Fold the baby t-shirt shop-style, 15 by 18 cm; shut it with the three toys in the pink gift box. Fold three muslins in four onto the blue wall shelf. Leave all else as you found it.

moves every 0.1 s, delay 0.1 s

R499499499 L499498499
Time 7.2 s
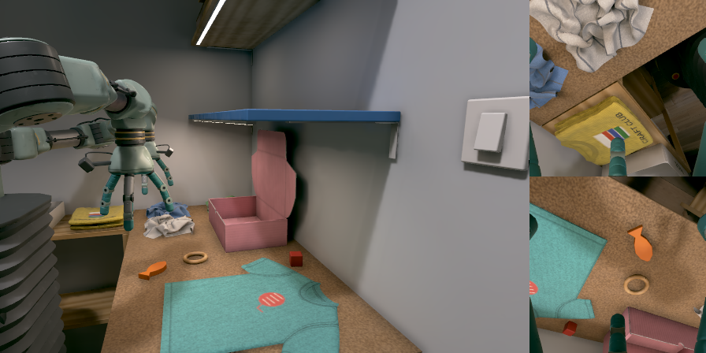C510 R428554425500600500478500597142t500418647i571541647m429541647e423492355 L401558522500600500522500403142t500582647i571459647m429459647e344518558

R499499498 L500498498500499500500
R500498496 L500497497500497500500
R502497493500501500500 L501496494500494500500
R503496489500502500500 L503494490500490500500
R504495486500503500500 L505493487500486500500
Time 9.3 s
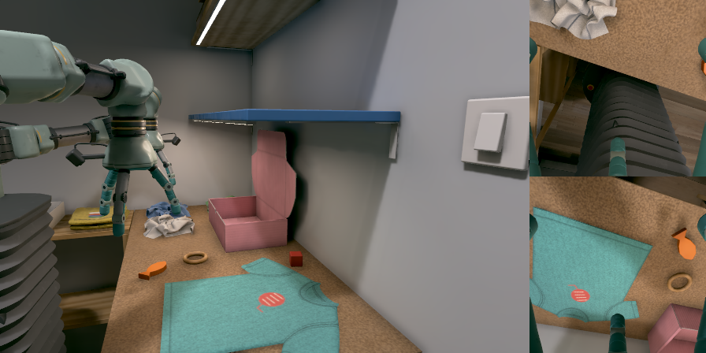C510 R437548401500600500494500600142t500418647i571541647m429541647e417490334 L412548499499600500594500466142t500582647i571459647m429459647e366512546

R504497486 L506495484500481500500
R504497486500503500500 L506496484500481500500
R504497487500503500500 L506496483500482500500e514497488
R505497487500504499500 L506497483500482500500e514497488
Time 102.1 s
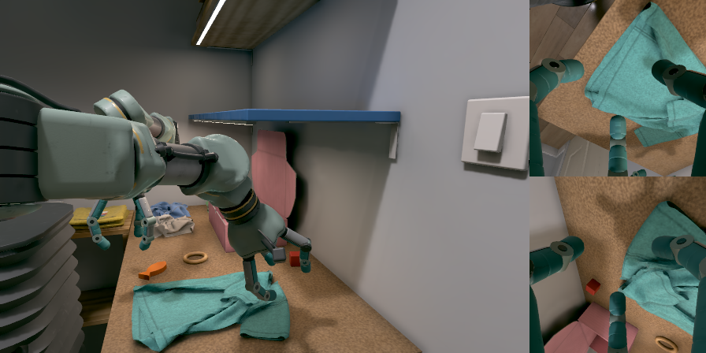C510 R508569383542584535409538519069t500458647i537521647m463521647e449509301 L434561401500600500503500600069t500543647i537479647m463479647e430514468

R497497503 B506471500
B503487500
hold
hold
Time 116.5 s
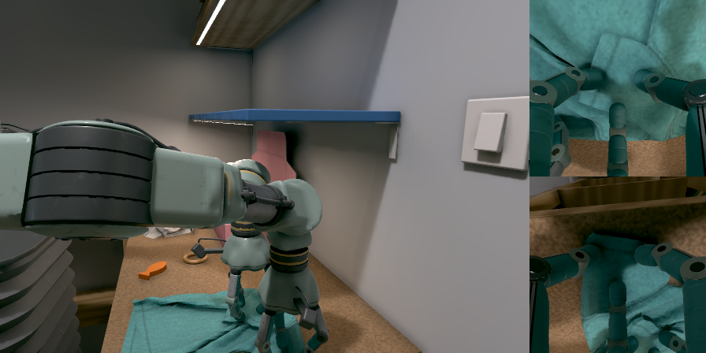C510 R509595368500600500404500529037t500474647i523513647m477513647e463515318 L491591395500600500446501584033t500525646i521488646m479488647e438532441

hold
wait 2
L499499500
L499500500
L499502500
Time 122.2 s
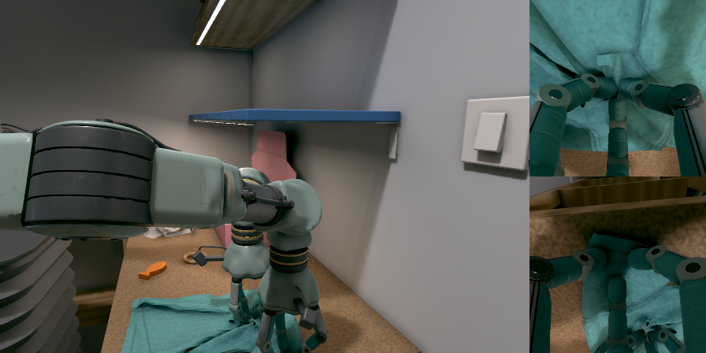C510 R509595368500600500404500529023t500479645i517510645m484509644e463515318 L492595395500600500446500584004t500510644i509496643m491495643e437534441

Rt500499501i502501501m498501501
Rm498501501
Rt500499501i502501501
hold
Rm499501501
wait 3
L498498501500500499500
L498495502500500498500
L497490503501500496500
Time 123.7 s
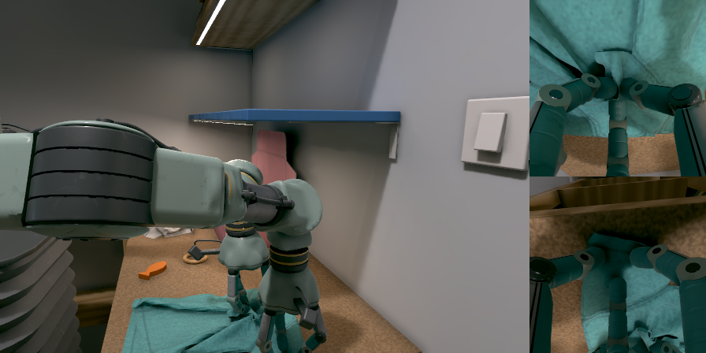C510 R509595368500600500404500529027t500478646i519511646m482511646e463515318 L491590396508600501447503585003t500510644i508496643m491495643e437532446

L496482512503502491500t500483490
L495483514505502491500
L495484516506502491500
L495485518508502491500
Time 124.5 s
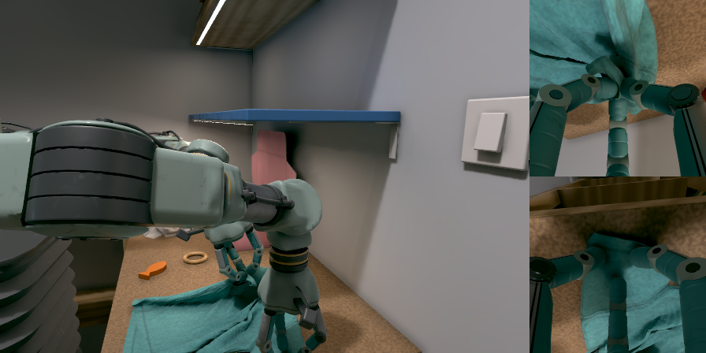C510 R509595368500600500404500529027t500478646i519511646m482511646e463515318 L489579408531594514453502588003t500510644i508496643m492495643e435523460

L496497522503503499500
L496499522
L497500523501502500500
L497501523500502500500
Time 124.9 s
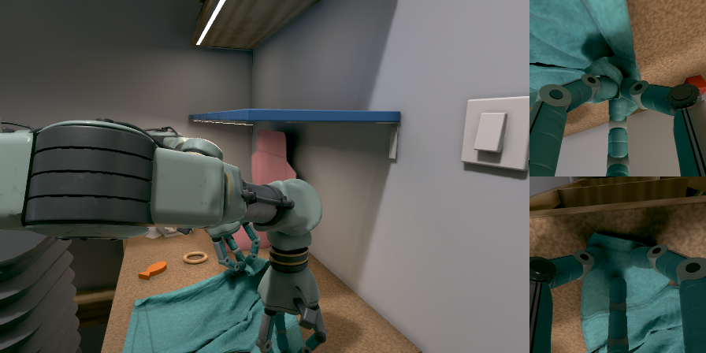C510 R509595368500600500404500529027t500478646i519511646m482511646e463515318 L488577416534592518455499589003t500510644i508496643m491495643e432522467

L498502523500503500500
L498502523499503500500
L498503523499503500500
L498504522499503500500
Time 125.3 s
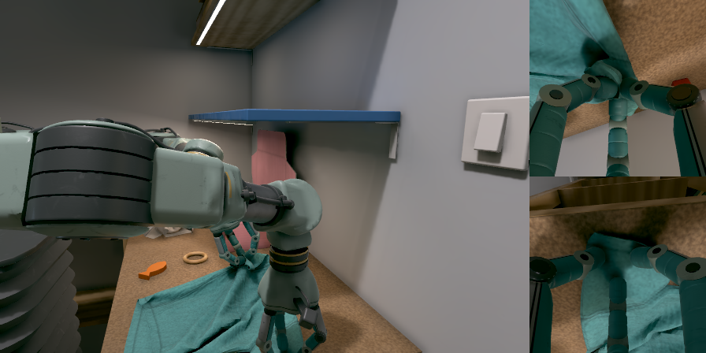C510 R509595368500600500404500529027t500478646i519511646m482511646e463515318 L488578425534592517458499591003t500510644i508496643m491495644e429523474

L498504522499503501500
L499505521497503502500
L500506521495503503500
L500509521493503505500
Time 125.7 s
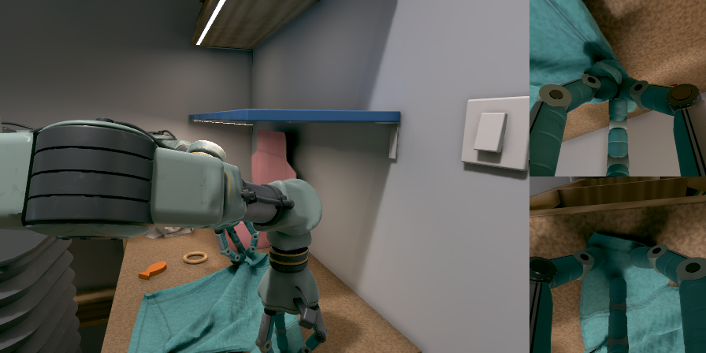C510 R509595368500600500404500529027t500478646i519511646m482511646e463515318 L487581433534593513462501593003t500510644i508496643m491495644e424525482

L500510521492504506500
L500510521491504506500
L499510520491504506500
L499509521491504505500
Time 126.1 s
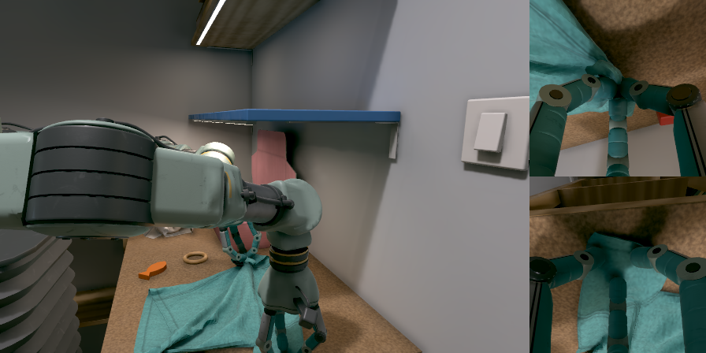C510 R509595369500600500404500529027t500478646i519511646m482511646e463515318 L488585441527596502466508594003t500510644i508496643m491495644e420529488

L498508521491504505500
L498507522490503504500
L498507522490503503500m522513483
L498506521491503502500
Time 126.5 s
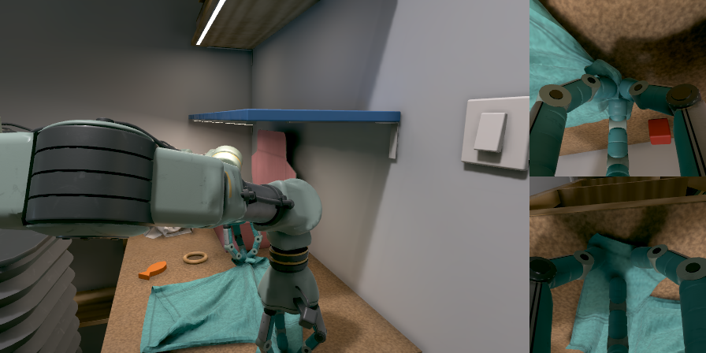C510 R509595369500600500404500529027t500478646i519511646m481511646e463515318 L487589449520597489470517594003t500509644i508496643m491495644e415533493

L497505518492503502500
L497503512494502502500
Rt500496500i504502500m495502500 L498501507496501501500
Rm494503500
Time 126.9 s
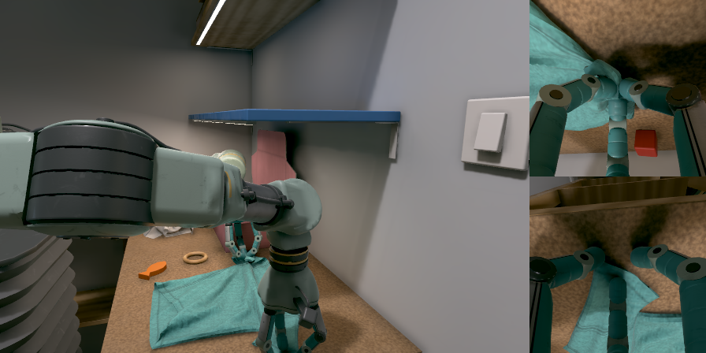C510 R509595369500600500404500529028t500478646i519511646m481511646e463515318 L487591456517596477473527593003t500509644i508495643m491495644e411536496

L499499501499500500500
Ri501501501m496502501
Rm500500501
hold
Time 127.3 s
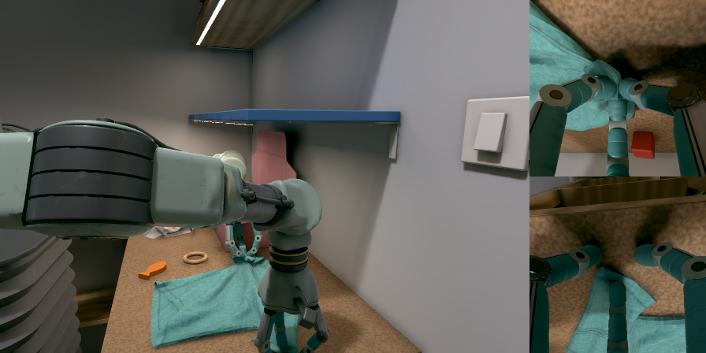C510 R509595369500600500404500529037t500474646i523513646m476514646e463515318 L487591456516596475473528592003t500509644i508496643m491495644e411536497

hold
Rm501500500
Rm501500500 L499498498
hold
Rm502499499
hold
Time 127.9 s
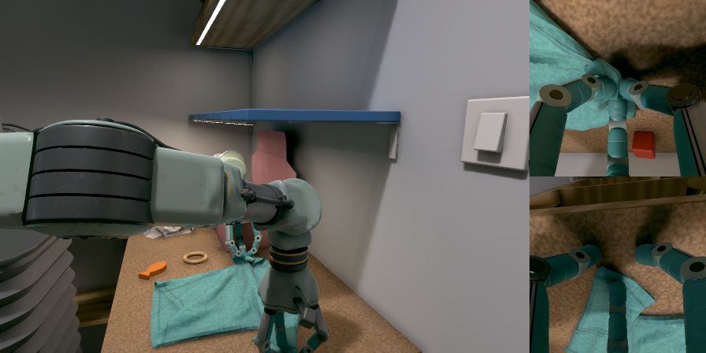C510 R509595369500600500404500529036t500474646i523513647m478513646e463515318 L487591456516596475473528592003t500509644i508496643m491495644e411536497

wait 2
R498494499500500498500
R498489499501500496500
R498481499502500492500
R496476499503501490500t500499500i501500499m499501500
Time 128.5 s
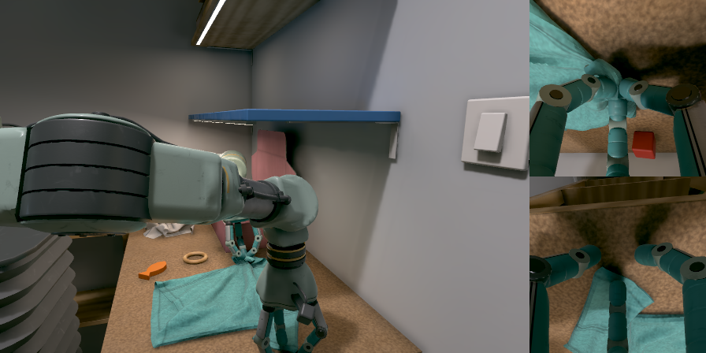C510 R509592368505600501405504529036t500474646i523513647m478513646e462513315 L487591456516596475473528592003t500509644i508496643m491495644e411536497

R489473499503502489500
R481473498503505490500t500497500i503502500m497502500
R470475497504508491500
R462478497504511492500t500495500i504502500m496502500
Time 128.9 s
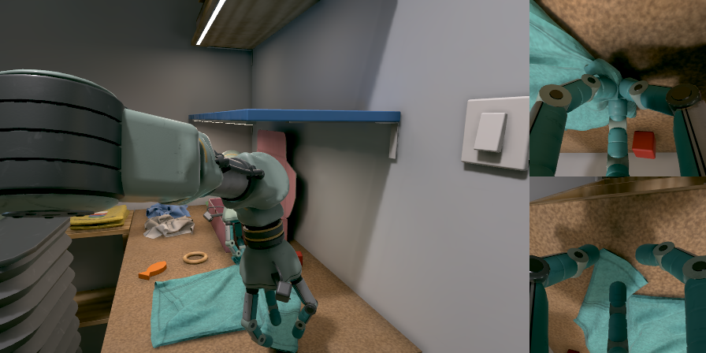C510 R504583368518598504407515534039t500472646i524514646m476514646e460507308 L487591456516596475473528592003t500509644i508496643m491495644e411536497

R456480497504512494500t500497500
R454481497504513496500t500496500i504502500m496502500
R455483498504513498500
R458483500504512500500t500496500i504503500m496502500
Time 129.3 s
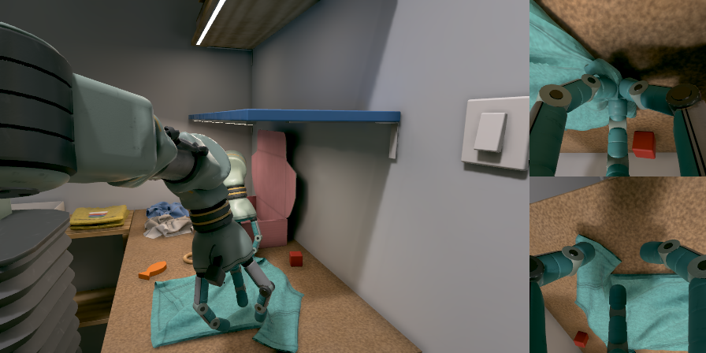C510 R489576367527596506415520549048t500468646i528516646m472516646e456502298 L487591456516596475473528592003t500509644i508496643m491495644e411536497

R461484502503511503500i503502500
R462483503502511505500t500496500i504502500m496502500
R462484505501511507500t500497500
R462485507500511508500t500496500i503502500m496502500e501490510
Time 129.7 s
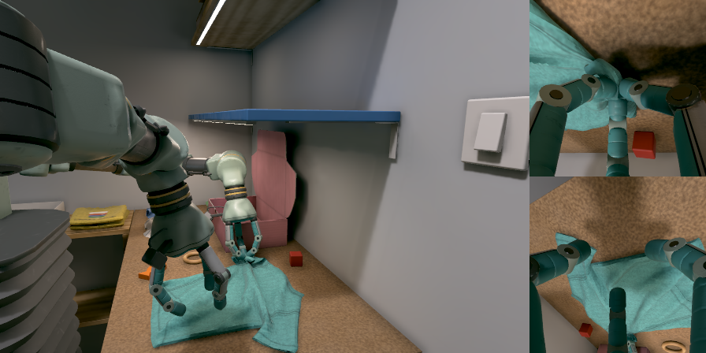C510 R472569368523597505424515563058t500463646i532518646m468518646e455498296 L487591456516596475473528592003t500509644i508496643m491495644e411536496

R462486508500511510500t500497500i503502500m497502500e502491513
R462486509499512512500t500496500i504502500m496502500
R465488509499511513500t500497500i503502500m497502500
R470490509498509512500t500497500
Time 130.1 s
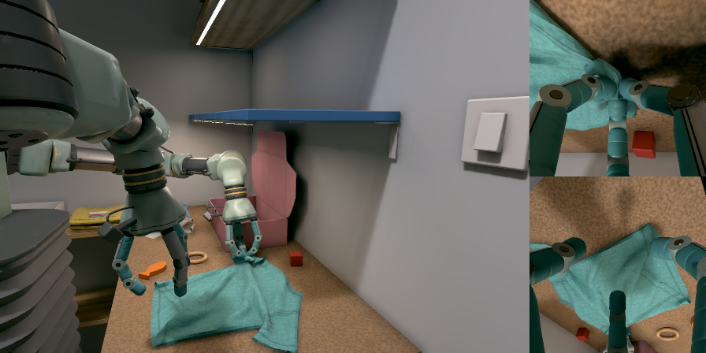C510 R459564371512599502432506573065t500459646i535520646m465520646e455495300 L487591456516596475473528592003t500509644i508496643m491495644e411536496

R478493507498507510500
R485495505499505507500
hold
hold
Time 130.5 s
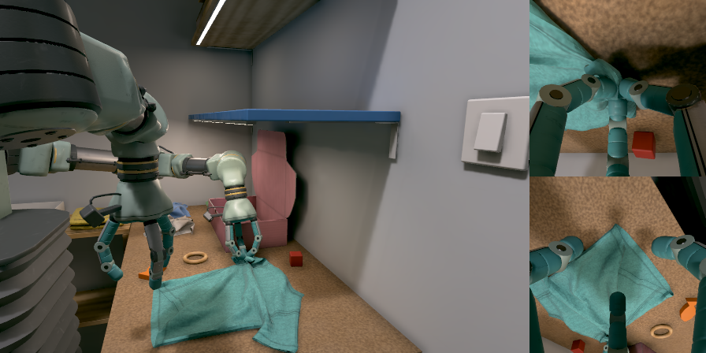C510 R451562374500600500438500579069t500457646i537521646m463521646e456494304 L487591456516596475473528592003t500509644i508496643m491495644e411536496

R499499499
R499499499
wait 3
R499499499
hold
hold
R499500502500499500500t500501500
R498502507500497500500t500503500i498499500m502499500
R497504515500494500500t500504499i495497499m505497499
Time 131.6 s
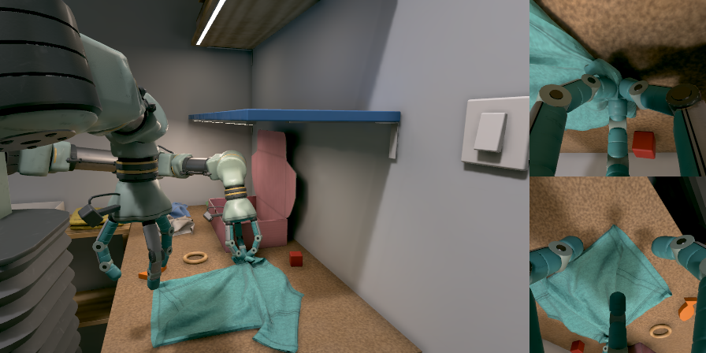C510 R451563374500600500438500579069t500457646i537521646m463521646e457495304 L487591456516596475473528592003t500509644i508496643m491495644e411536496

R497506523500492500500t500503500i497499500m502499500
R496509529500489500500t500504499i495497499m505497499
R496512532500488500500t500511498i487493497m513493497
R495514533500488499500t500501501i500500501m501500501
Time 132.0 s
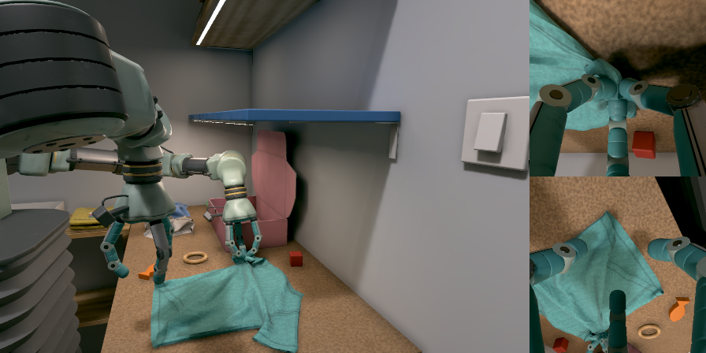C510 R450566383499600500429500571058t500462646i532519646m468518646e459497316 L487591456516596475473528592003t500509644i508496643m491495644e411536496

R496514534500488499500t500506500i493496499m507496499
R496515533500488500500t500500502i502501502m498501502
R496515532501489500500t500504499i495497499m505497499
R496517531501489500500t500510497i487492496m513492496
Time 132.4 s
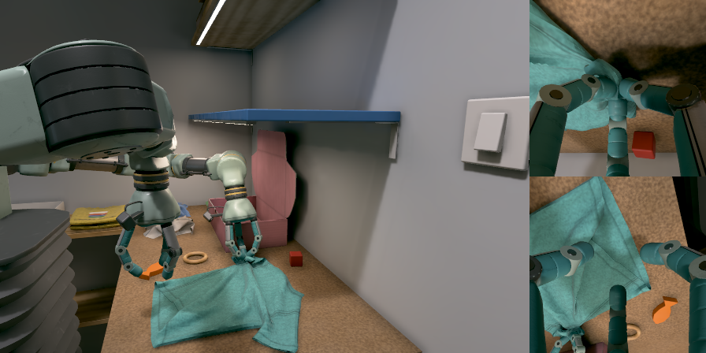C510 R449572397500600499419500558047t500468646i527516646m473516646e461500330 L487591456516596475473528592003t500509644i508496643m491495644e411536496

R496517530501489500500t500502500i500500501m500500501
R497518529500490500500t500505499i495497499m504497499
R497519529500491499500t500498502i503502503m497502503
R497520529501491499500t500501500i497498500m503499500
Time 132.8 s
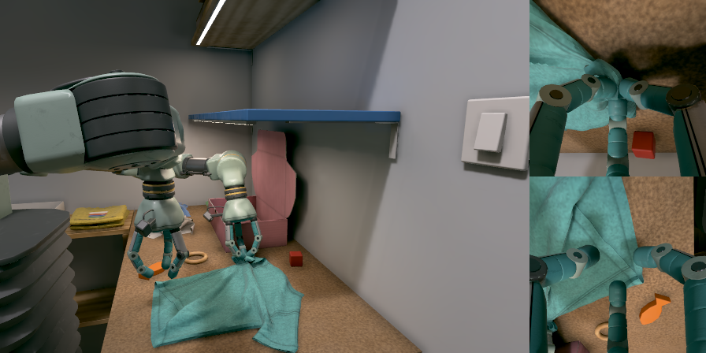C510 R448578407499600499412500548036t500473645i522513645m478513645e461504340 L487591456516596475473528592003t500509644i508496643m491495644e411536496

R497521528501491500500t500507498i490494496m510494496
R498520524501492500500t500499500i499500500m500499500
R498519520500493500500t500504499i494497498m505497498
R499513514500495499500t500498502i505503503m495503503
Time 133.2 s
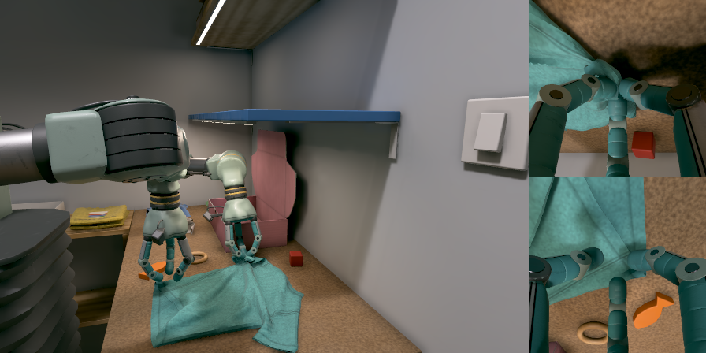C510 R447586418500600500407500537023t500477644i515509644m484509644e460510351 L487591456516596475473528592003t500509644i508496643m491495644e411536496

R499508509t500501500i499499500m501500500
R499503504501499500500t500506498i493496497m508496497
Rt500499501i501500501m500500501
Rt500502500i498499499m503499499
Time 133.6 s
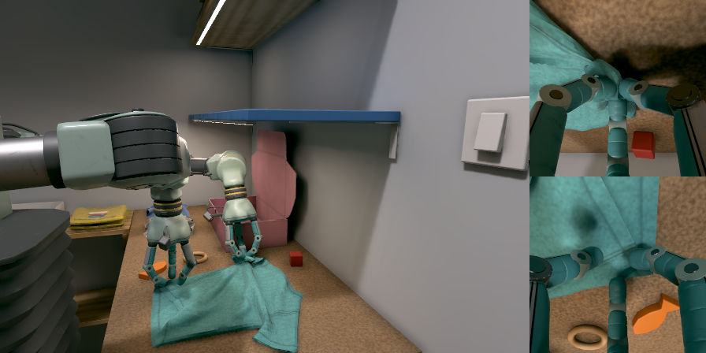C510 R447591423500600499406500533023t500477645i515509644m484509644e458513356 L487591456516596475473528592003t500509644i508496643m491495644e411536496

Rt500497502i508504503m493504503
Ri506503502
R500500499
R501501498
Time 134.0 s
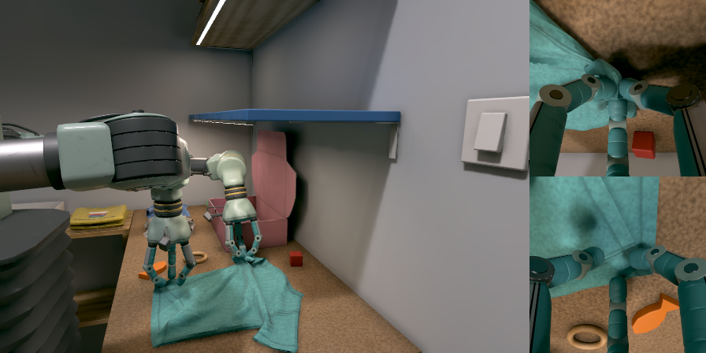C510 R447591423500600500406500533029t500477646i519511646m481511646e459513356 L487591456516596475473528592003t500509644i508496643m491495644e411536496

R502503498
R502504497
R502503498
R501501498
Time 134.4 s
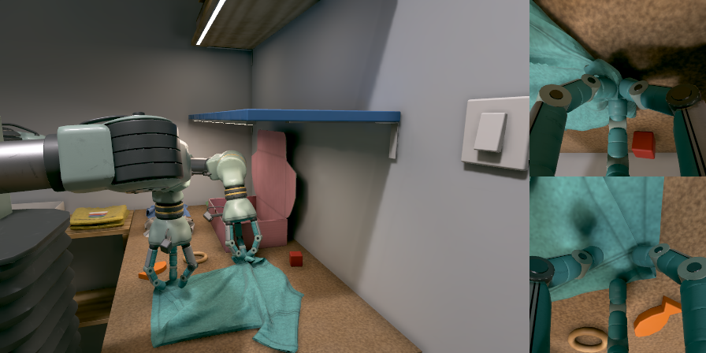C510 R448592422500600500406500533031t500476646i521512647m480512646e459514355 L487591456516596475473528592003t500509644i508496643m491495644e411536496

hold
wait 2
R499499499
R499500499
R499501499
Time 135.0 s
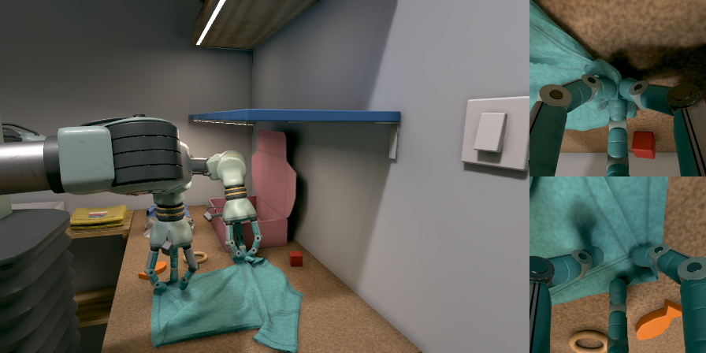C510 R448593422500600500406500533031t500476646i521512647m480512646e459514355 L487591456516596475473528592003t500509644i508496643m491495644e411536496

R499501499
R499501499
R499501499
R499502499
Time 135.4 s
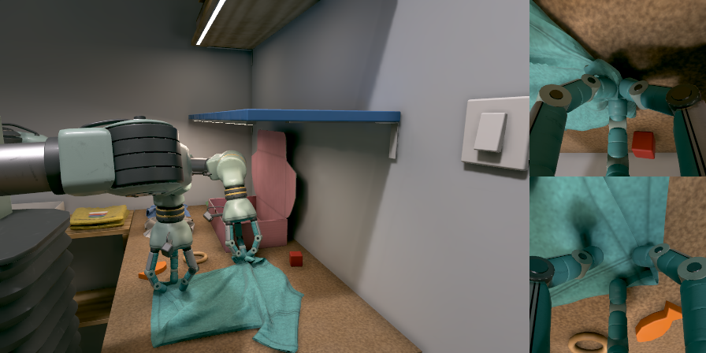C510 R448594422500600500406500533031t500476646i521512647m480512646e459515355 L487591456516596475473528592003t500509644i508496643m491495644e411536496

R499502499
hold
R499501499
R499502499
R499503499i500501500m499500500
R499499499
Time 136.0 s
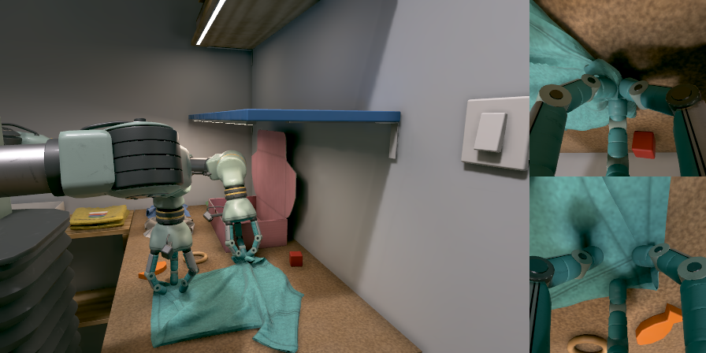C510 R448595422500600500406500533031t500476646i521511646m480512646e459516355 L487591456516596475473528592003t500509644i508496643m491495644e411536496

hold
hold
Rm499501501
Rt500499501
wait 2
Ri501501501
R500500499
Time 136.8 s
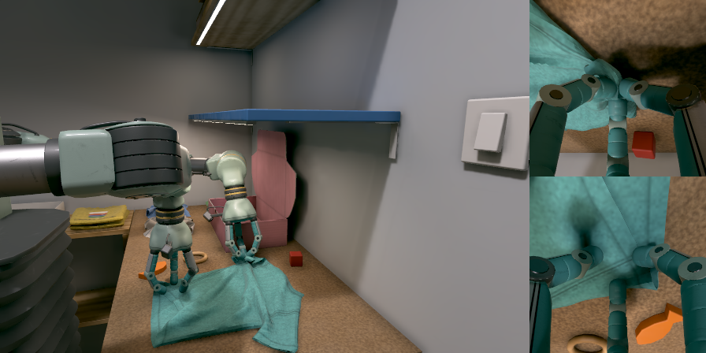C510 R448595422500600500406500533032t500476647i521512647m480512647e459516356 L487591456516596475473528592003t500509644i508496643m491495644e411536496

hold
R499501499t500502499i498499499m502499499
Rt500506498i493496497m506496497
Rt500508497i490494496m510494496
Rt500508497i491495496
Ri495497498
Rt500501500i500500501m500500501
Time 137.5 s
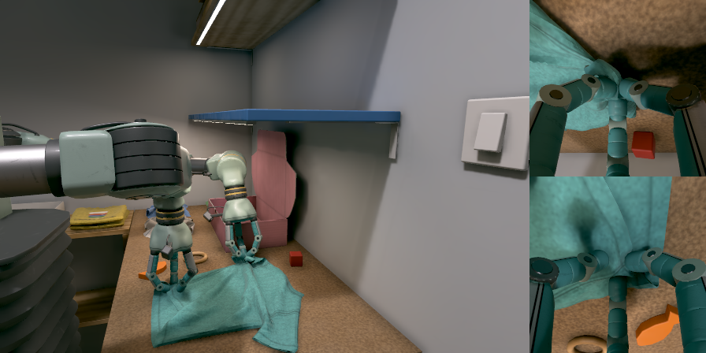C510 R448595422500600500406500533014t500483644i513507643m487507643e459516356 L487591456516596475473528592003t500509644i508496643m491495644e411536496

R499500498t500498502i503501502m498501502
Ri503502502m497502502
R500501499i503502502
Rm497502502
Rt500497502
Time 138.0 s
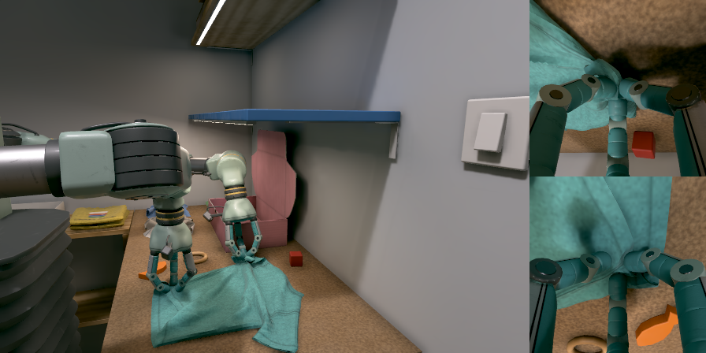C510 R448595422500600500406500533014t500485644i513508644m487507644e459516356 L487591456516596475473528592003t500509644i508496643m491495644e411536496

Ri503502502
hold
Rt500496502m497502502
hold
R499501498
Rt500498501i501501501m499500501
Rt500502499i496498498m504497498
Rt500507497i491495495m509495495
R500500499t500508497i490494495m510494495
R499500499t500510496i488493493m512493493
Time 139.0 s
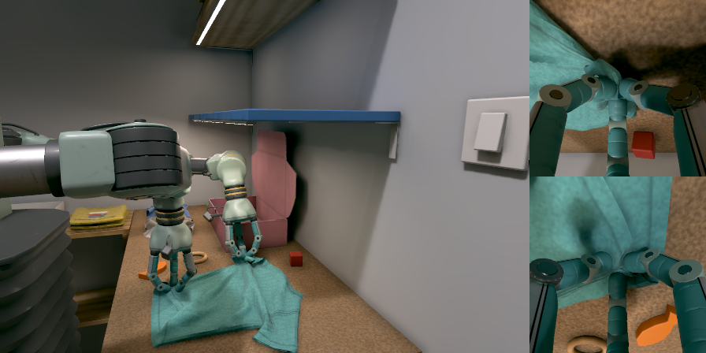C510 R448595422500600500406500533005t500488643i509505642m492505643e459516355 L487591456516596475473528592003t500509644i508496643m491495644e411536496

Rt500510495i487493493m513492492
R499500499t500509496i488494494m513493493
R499501499t500508497i490495495m511494494
Rt500507497i492496495m510495495
Rt500505498i494497497m507496496
R499501499t500507496i491495495m510495494
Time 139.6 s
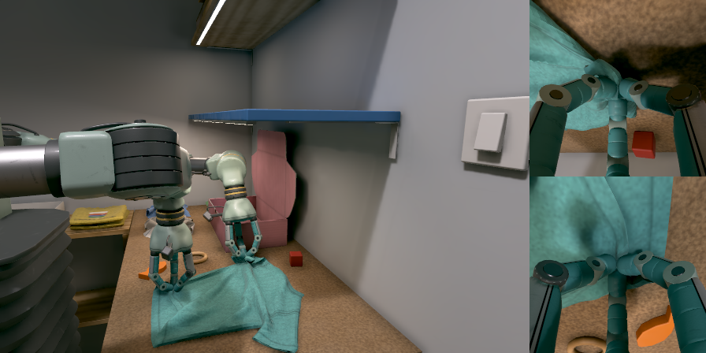C510 R448595422500600500406500533002t500490644i508504643m492504643e459516356 L487591456516596475473528592003t500509644i508496643m491495644e411536496

Rt500508496m511494494
Rt500512493i485492490m516491489
Rt500517491i480489486m521488485
Rt500517490i479489485m522488484
Rt500518489i479489484
Rm522488483
hold
R499500499
hold
R499501499
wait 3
R498499499
R498496500
R497491501
R496485503
R495482504
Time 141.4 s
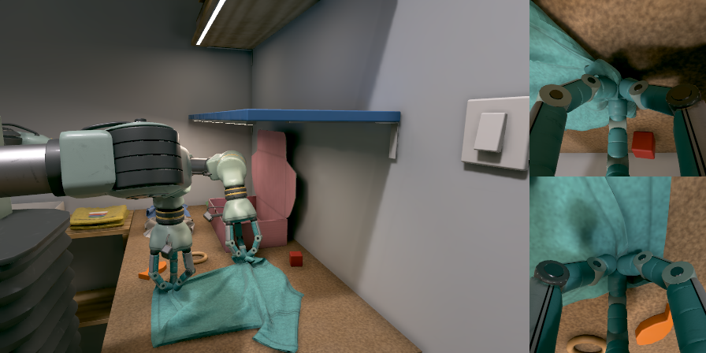C510 R448594423500600500406500533002t500490644i507503643m492504643e459515356 L487591456516596475473528592003t500509644i508496643m491495644e411536496

R494482505
R493484506498500499500
R492485508496500499500
R491485510494499498500
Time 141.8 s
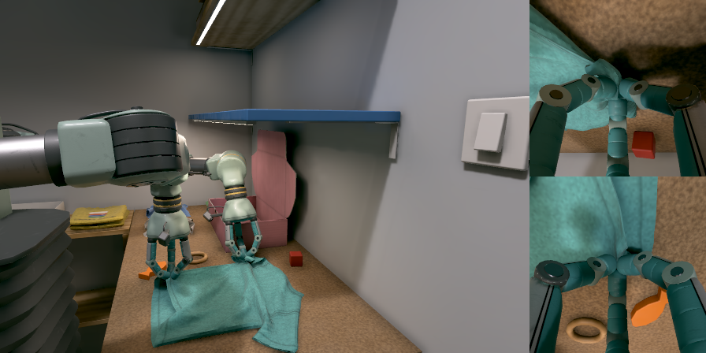C510 R446588425500600498406501533002t500490644i507503643m492504643e457510360 L487591456516596475473528592003t500509644i508496643m491495644e411536496

R490486511493500498500
R490486511492500498500
R489487510492500498500
R490487510492500498500
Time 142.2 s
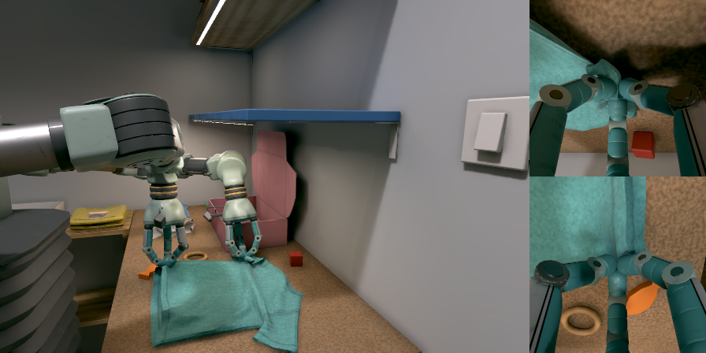C510 R443583429502599490406505532002t500490644i507503643m492504643e453506368 L487591456516596475473528592003t500509644i508496643m491495644e411536496

R490489509493500498500
R492491507495500499500
R494494504
R497496501499500500500
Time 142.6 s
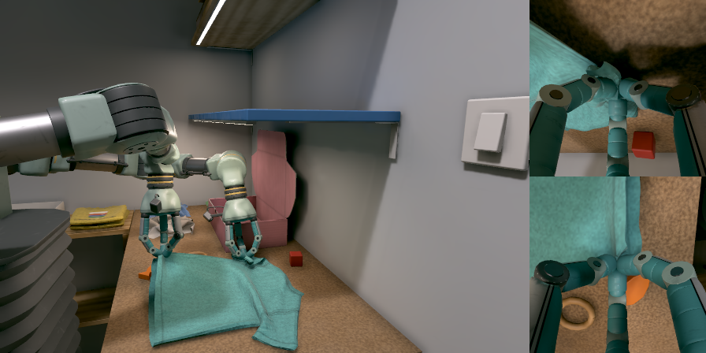C510 R439579433504598480406511531001t500490644i507503643m492504643e446502377 L487591456516596475473529592003t500509644i508496643m491495644e411536496

R498498499
hold
hold
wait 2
R499501500 L499497499501500499500
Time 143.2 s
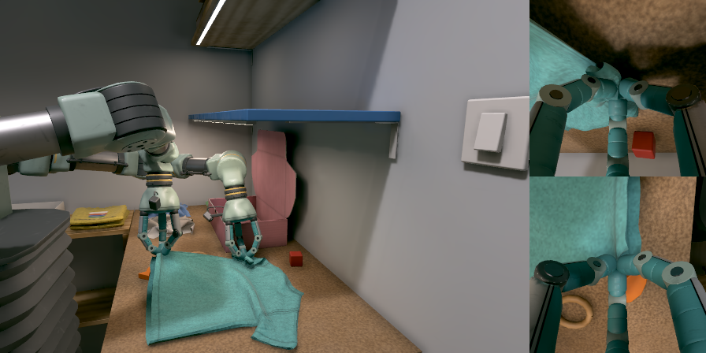C510 R439579433504598480406511531001t500490644i507503643m492504643e446502378 L487591456516596475473528592003t500509644i508496643m491495644e411536496

R498503501 L499495499502499499500
R497508503 L499492498503498497500
R496511504 L498490497504497496500
R496512503 L498488495505497495500
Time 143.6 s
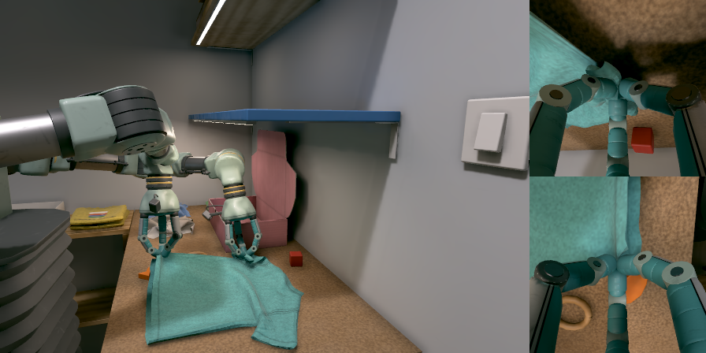C510 R438581434504598480406511531001t500490644i507503643m492504643e446503379 L487590456519596478472527592003t500509644i508496643m491495644e411535497

R497510502 L499486494506496494500
R498505499501500500500 L500485492506496493500
R500500496503500500500 L500484491506496492500
R501497492505500501500 L501484489505497492500
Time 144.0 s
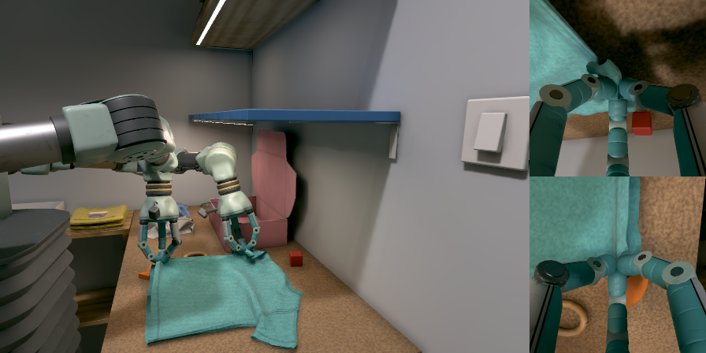C510 R438585435504598480406510531001t500490644i507503643m492504643e445506380 L487585454527595486469522593003t500510644i508496643m491495644e410533498

R502496490507500501500 L501484486505497492500
R502497488508500502500 L502485483505497492500
R503497487509500502500 L502486482505496492500
R503497487509500502500 L502488482504496493500
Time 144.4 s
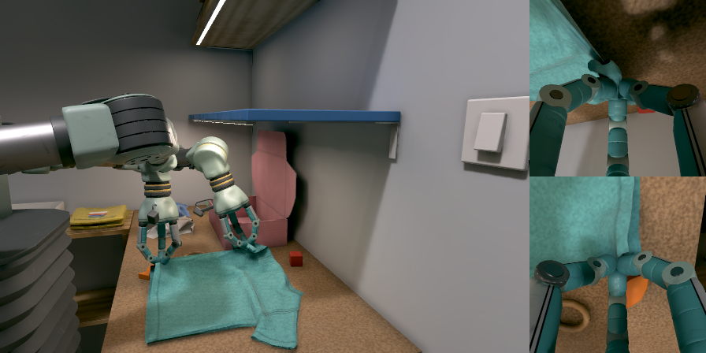C510 R439584432503599489405506532001t500490644i507503643m492504643e450506373 L488579450538592494468519593003t500510644i508496643m491495644e411531498

R503497487509500502500 L502491482503497495500
R502498488508500502500 L503495483503497498500
R502499488507500502500 L503497483503497500500
R502500488507500502500 L504499483502496502500
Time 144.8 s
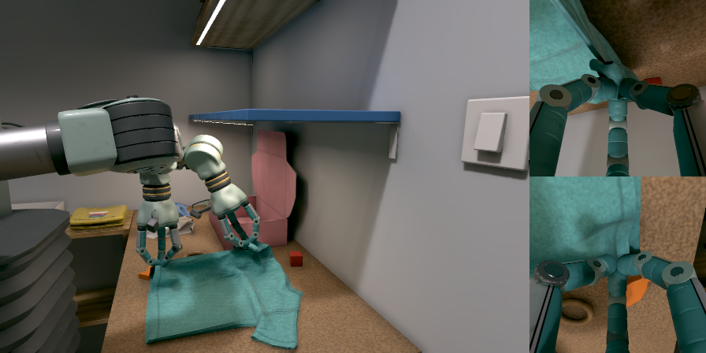C510 R440584428500600502405499532001t500490644i507503643m492504643e457509360 L490577443543590500464517592003t500510644i508496643m492495644e416529493

R503501487506500502500 L503501482502496503500
R503502487506500502500 L503503482502496504500
R502503487506500501500 L504504481502497504500
R502503488506500501500 L504504481501497504500
